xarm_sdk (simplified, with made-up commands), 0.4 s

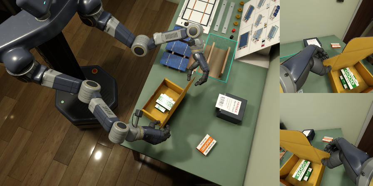R 712 15 951, -7 70 -71, 99 10 1, 28, tips 15 25 124, 21 68 126, 4 68 125, -12 69 122, -28 71 109. L 687 286 950, 7 -71 -70, -100 -9 -2, 28, tips 15 -26 124, 21 -68 125, 4 -68 125, -13 -69 122, -28 -71 109. Base. Camera 804 -241 1967, -25 28 -93, 76 65 -1
right.set_servo_cartesian([712.2, 14.6, 950.7, 179.2, -45.0, 96.5])
right.set_gripper_position(250)
right.move_thumb(14.9, 25.2, 124.5)
right.move_index(21.0, 68.4, 125.7)
right.move_middle(4.1, 68.5, 124.9)
right.move_ring(-12.4, 68.7, 121.7)
right.move_little(-27.7, 70.8, 108.9)
left.set_servo_cartesian([687.3, 286.0, 950.2, -178.7, -45.2, -85.8])
left.set_gripper_position(245)
left.move_thumb(14.6, -25.6, 124.2)
left.move_index(21.4, -68.2, 125.2)
left.move_middle(3.6, -68.3, 125.2)
left.move_ring(-12.6, -69.1, 121.7)
left.move_little(-27.7, -70.8, 109.0)
base.move(0.0, 0.0, 0.0)

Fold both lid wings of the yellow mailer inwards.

right.set_servo_cartesian([711.6, 17.9, 948.9, 179.1, -45.0, 96.5])
right.set_gripper_position(203)
right.move_thumb(14.9, 30.2, 124.4)
right.move_index(21.0, 63.4, 125.7)
right.move_middle(4.1, 65.5, 124.9)
right.move_ring(-12.5, 63.7, 121.7)
right.move_little(-27.7, 66.8, 108.9)
left.set_servo_cartesian([687.6, 283.7, 948.1, -178.9, -45.1, -85.5])
left.set_gripper_position(205)
left.move_thumb(14.6, -29.6, 124.2)
left.move_index(21.4, -65.2, 125.2)
left.move_middle(3.6, -64.3, 125.2)
left.move_ring(-12.6, -65.1, 121.7)
left.move_little(-27.7, -66.8, 109.0)
